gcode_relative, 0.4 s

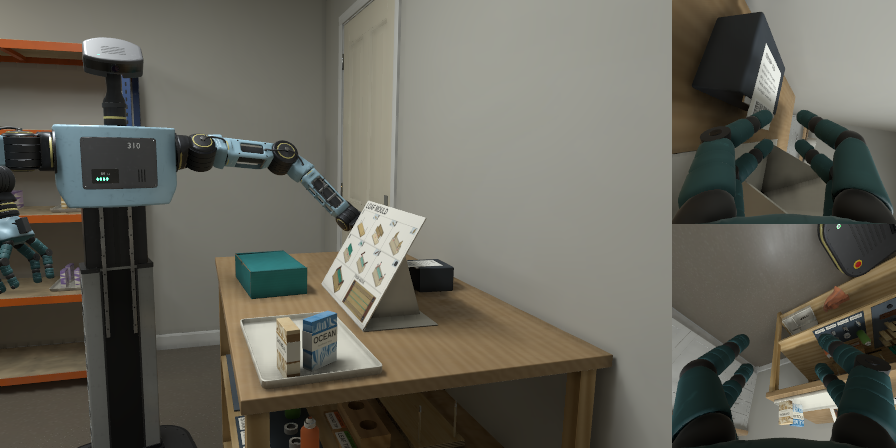R 416 -234 142, 26 23 -94, -70 71 -2, 71, tips 19 -44 131, 19 44 131, -19 44 131, -19 -44 131. L 416 756 124, 91 27 -31, 30 9 95, 24, tips 19 21 132, 19 -20 131, -19 -20 131, -19 20 131. Base. Camera 1631 -188 414, -85 50 -14, 51 86 1

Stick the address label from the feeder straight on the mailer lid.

T1 G91 G1 X0.0 Y0.0 Z0.0 A0.0 B0.0 C0.0 S71.7
T2 G91 G1 X10.1 Y-20.1 Z-33.3 A1.4 B-3.9 C-0.5 S16.4
T2 M100 (thumb) 0.0 -4.7 -2.4
T2 M100 (index) 0.0 6.8 -2.5
T2 M100 (middle) 0.0 5.8 -2.3
T2 M100 (ring) 0.0 -6.2 -2.7
